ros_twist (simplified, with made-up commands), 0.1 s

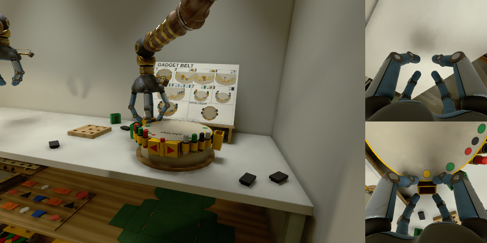R 610 -267 109, -5 -9 -99, -29 95 -7, 57, tips 0 -38 177, 37 -1 177, 1 39 178, -39 0 178. L 640 518 216, 0 0 -100, 0 -100 0, 50, tips 0 35 179, 34 0 178, 0 -35 179, -35 0 179. Base. Camera -138 -578 303, 95 21 -25, 23 -97 4

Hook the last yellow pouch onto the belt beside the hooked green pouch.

right_twist: {linear: {x: 0.000, y: 0.000, z: 0.000}, angular: {x: 0.00, y: 0.00, z: 0.00}}
right_gripper: {position: 0.064}
right_thumb: {thumb_x: 0.000, thumb_y: -0.009, thumb_z: 0.006}
right_index: {index_x: 0.011, index_y: 0.006, index_z: 0.006}
right_middle: {middle_x: 0.000, middle_y: 0.000, middle_z: 0.000}
right_ring: {ring_x: 0.013, ring_y: 0.005, ring_z: -0.003}
left_twist: {linear: {x: 0.000, y: 0.000, z: 0.000}, angular: {x: 0.00, y: 0.00, z: 0.00}}
left_gripper: {position: 0.050}
left_thumb: {thumb_x: 0.000, thumb_y: 0.000, thumb_z: 0.000}
left_index: {index_x: 0.000, index_y: 0.000, index_z: 0.000}
left_middle: {middle_x: 0.000, middle_y: 0.000, middle_z: 0.000}
left_ring: {ring_x: 0.000, ring_y: 0.000, ring_z: 0.000}
cmd_vel: {linear: {x: 0.000, y: 0.000}, angular: {z: 0.00}}
